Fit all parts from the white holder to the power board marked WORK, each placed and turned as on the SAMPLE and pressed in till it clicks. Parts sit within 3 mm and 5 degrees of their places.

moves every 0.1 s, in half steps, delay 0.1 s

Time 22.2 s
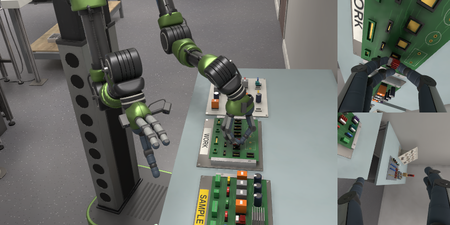C533 R487632408537541416516409462126t500425646i512574647m488574647e443646511 L545683485491595469598513514008t500515644i512482647m488497642e499631580

L500512502t500489496m500499501
L497516504
L497520506t500490496
L497528508i500517494
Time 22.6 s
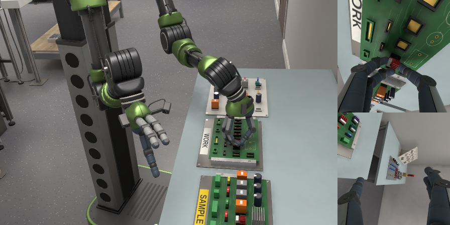C533 R486632408537541416516409462126t500425646i512574647m488574647e443646511 L545684484492595469598513514008t500515644i512482647m488497642e499631580

L497536508t500490497
Li500518493m500501499
L495526507t500486494i500517495
Lt500485493
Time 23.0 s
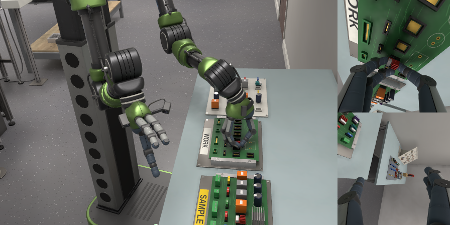C533 R486632408537541416516409462126t500425646i512574647m488574647e443646511 L545686484492594468598513513009t500514644i512481646m488497642e500631580

Lt500484493i500519494m500502499
hold
L492518509
L493506507
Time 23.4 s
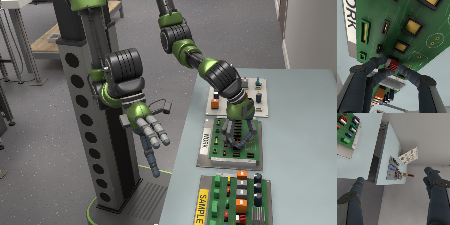C533 R487632408537541416516409462126t500425646i512574647m488574647e443646511 L545687484492594468598513514008t500512642i512478647m488497642e500631580

L493494503
L493492503
hold
L495496503
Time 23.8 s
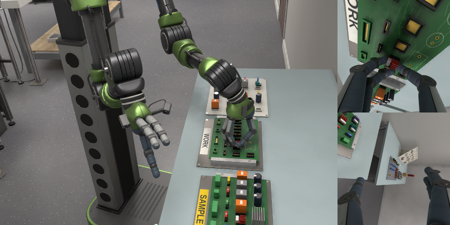C533 R487632408537541416516409462126t500425646i512574647m488574647e443646511 L545686484492595469598513514007t500513643i512480647m488497642e500631580

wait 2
L495502503i500519494
L495506503t500489496i500514496m500501500
Lt500496499i500505499m500501500
Lt500501500i500499500m500499500
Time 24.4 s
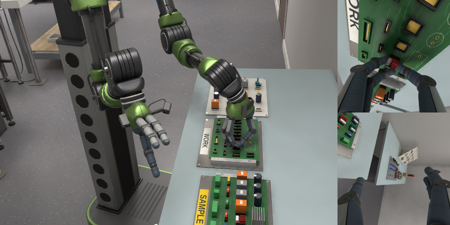C533 R487632408537541416516409462126t500425646i512574647m488574647e443646511 L545686484492595469598513514008t500513643i512480648m488498642e499631580

Lt500502500i500498500m500497500
Lt500503499i500497499m500496500
Lt500502500
Li500498500m500497500
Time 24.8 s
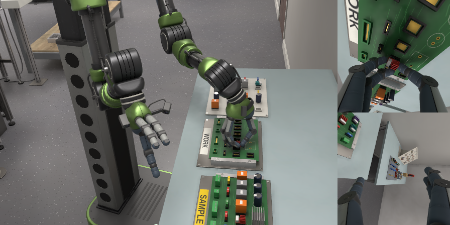C533 R487632408537541416516409462126t500425646i512574647m488574647e443646511 L545686484492595469598513514014t500517643i512477647m488495642e499631580

Li500501500
Lm500499500
L495498503
hold
L495492503t500499499
L495482503t500498499
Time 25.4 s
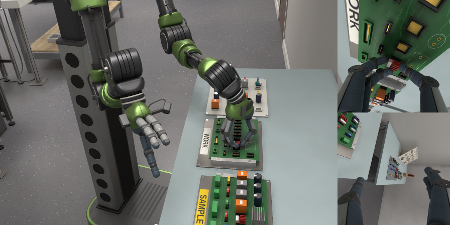C533 R487632408537541416516409462126t500425646i512574647m488574647e443646511 L544686485491595469598513514017t500519644i512477647m488493642e499631580

L495468503
L499456504
L504436513502500500500t500497499
L511424528502498500500t500504502i500505500m500493505
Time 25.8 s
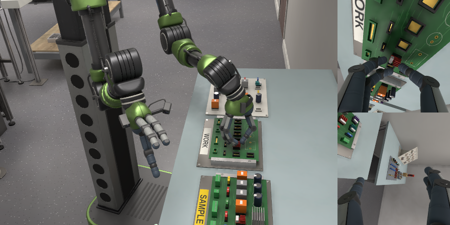C533 R487632408537541416516409462126t500425646i512574647m488574647e443646511 L544682485491595469598513513016t500518643i512477647m488493642e499631580

L523430561506494503500t500506503i500506500
L534450590508490503500i500506499
L544474612509488504500t500499500i500502499m500499500
L547492621509488504500t500491497i500506498m500505498
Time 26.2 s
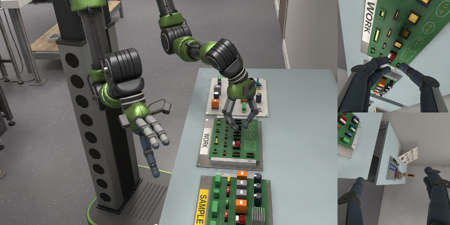C533 R487632408537541416516409462126t500425646i512574647m488574647e443646511 L547671493491595471598514517021t500522646i512483647m488487647e500633583

L548500623509488504500t500495500i500503500m500499500
L548504623511488506500t500497501m500498501
L548504623511488506500t500500501i500501500m500500501
L548504623511488504500t500492497i500507498m500506498
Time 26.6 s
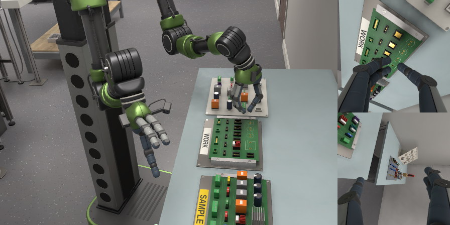C533 R487632408537541416516409462126t500425646i512574647m488574647e443646511 L557670516490597477595516526013t500516645i512486646m488487646e501639596

L546504623509488504500t500499500i500499500m500499500
L546504623509488504500i500498501
L546504623511488504500
L548504623511488504500
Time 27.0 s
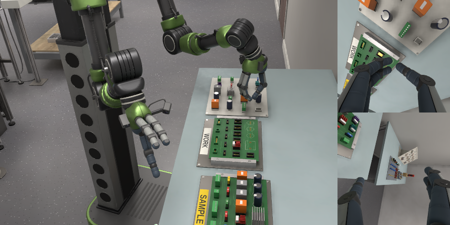C533 R487632408537541416516409462126t500425646i512574647m488574647e443646511 L566671537489598481593517533011t500514645i512487646m488487646e502642605

L548504623511488504500
L548508623509488504500
L545520618509488504500
L541538607510488502500
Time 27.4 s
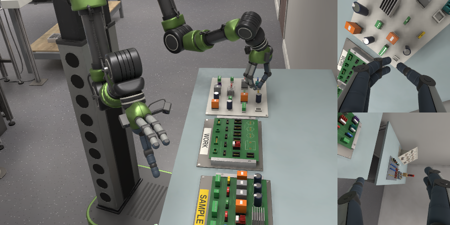C533 R487632408537541416516409462126t500425646i512574647m488574647e443646511 L574672555488598486590517540012t500515645i512486647m488486646e502643610

L530558581508492501500
L519566552506494501500
L508554524
L502534511
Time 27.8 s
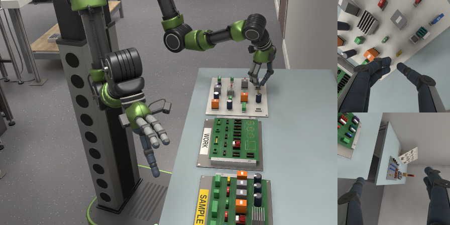C533 R487632408537541416516409462126t500425646i512574647m488574647e443646511 L580680571487599489587516546012t500515645i512486647m488486646e502644615

hold
L500504502
hold
hold
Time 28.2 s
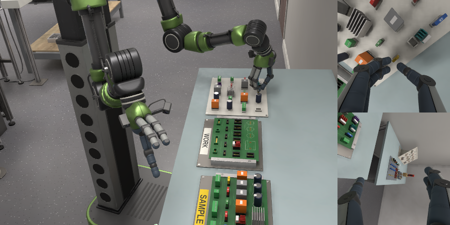C533 R487632408537541416516409462126t500425646i512574647m488574647e443646511 L580685572487599490587516546012t500515645i512486647m488486646e501644616

hold
hold
hold
L498498500
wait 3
L498510502
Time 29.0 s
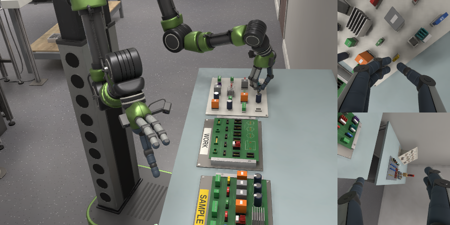C533 R487632408537541416516409462126t500425646i512574647m488574647e443646511 L580685571487599490587516546012t500515645i512486647m488486646e501644615

L497520504
L497526504
L498522502
L498516502
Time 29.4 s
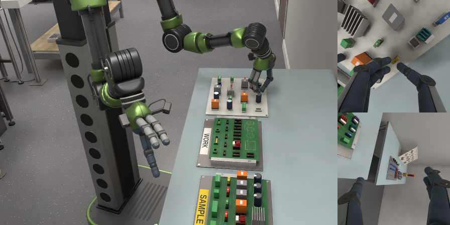C533 R487632408537541416516409462126t500425646i512574647m488574647e443646511 L580688571487599490587516546012t500515645i512486647m488486646e501644616

hold
L500504502
hold
Lt500496500i500504500m500504500
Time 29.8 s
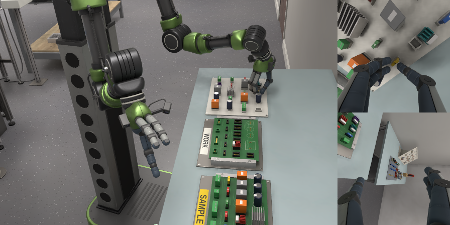C533 R487632408537541416516409462126t500425646i512574647m488574647e443646511 L580690571487599490587516546012t500515645i512486647m488486646e500644616

Lt500495500i500505500m500505500
Lt500495500i500505500m500505500
Lt500495500i500505500m500505500
Lt500495500i500505500m500505500
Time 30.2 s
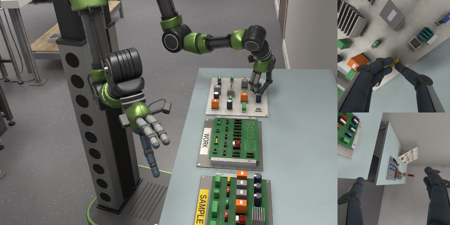C533 R487632408537541416516409462126t500425646i512574647m488574647e443646511 L580690571487599490587516546002t500510646i512491647m488491647e500644616

Lt500499500i500501500m500501500
Lt500498498i500503498m500501499
hold
Lt500496498i500505498m500502499
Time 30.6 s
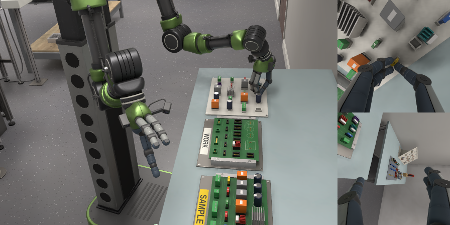C533 R487632408537541416516409462126t500425646i512574647m488574647e443646511 L580690571487599490587516546000t500509645i512492647m488494646e500644616

L498494502
L498486502t500497500m500502500
L498474502
L498464500
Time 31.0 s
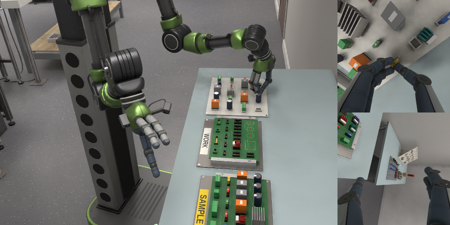C533 R487632408537541416516409462126t500425646i512574647m488574647e443646511 L580689571487599490587516546000t500508645i512492647m488495646e500644616

L488450488
L477442471
L458448443
L441464422
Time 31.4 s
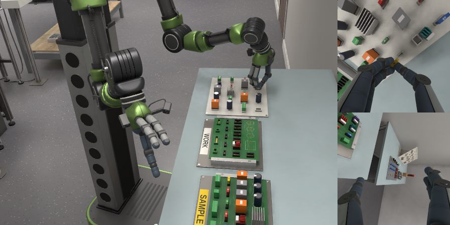C533 R487632408537541416516409462126t500425646i512574647m488574647e443646511 L577679567488599490587516546000t500508646i512492647m488496646e501644614

L428482407500498500500
L425490403
L425494401
L427496401
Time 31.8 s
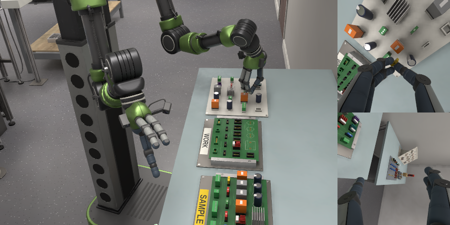C533 R487632408537541416516409462126t500425646i512574647m488574647e443646511 L564677550488599490587515547000t500508646i512492647m488496646e499643608

L426498403500498502500
L426498403
L426500403
L428504407500498500500
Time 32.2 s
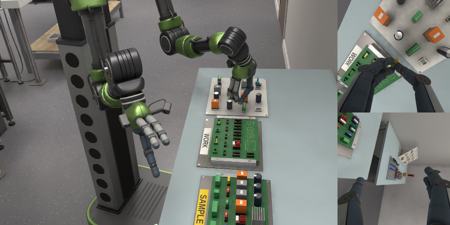C533 R487632408537541416516409462126t500425646i512574647m488574647e443646511 L553677535488599491586515548000t500508646i512492647m488496646e498642602

L439516424
L456526443
L475526469
L490520488
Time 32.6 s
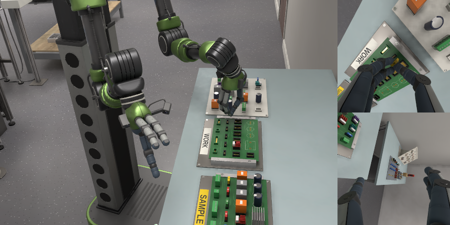C533 R487632408537541416516409462126t500425646i512574647m488574647e443646511 L543680522488599491586515549000t500508646i512492647m488496646e497639595

hold
hold
hold
hold
L502504502501498514500t500493497i500508497m500503499
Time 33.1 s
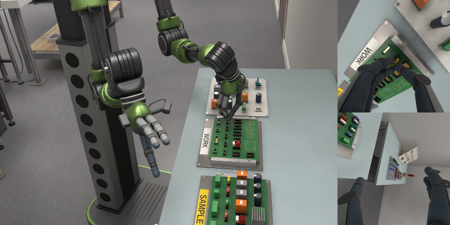C533 R487632408537541416516409462126t500425646i512574647m488574647e443646511 L543682521488599491586515549000t500508646i512492647m488496646e496639594

L504510503503496527500t500489495i500512496m500506497
L504510503501496527500t500486493i500514494m500509496
L502508502
Li500515493
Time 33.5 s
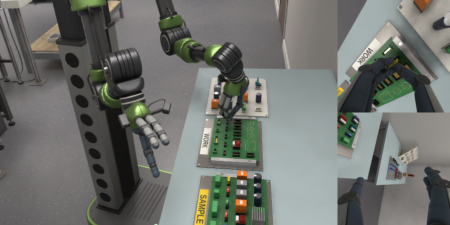C533 R487632408537541416516409462126t500425646i512574647m488574647e443646511 L543683521477597492583524550000t500505644i512492647m488498645e500637592

hold
L497500504
hold
hold
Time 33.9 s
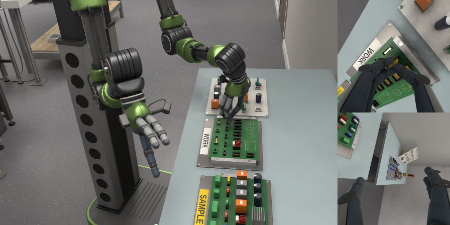C533 R486632408537541416516409462126t500425646i512574647m488574647e443646511 L543684521475596491582526551000t500505644i512493647m488498645e500637592

hold
hold
L500502502501502492500
L497504504503504486500
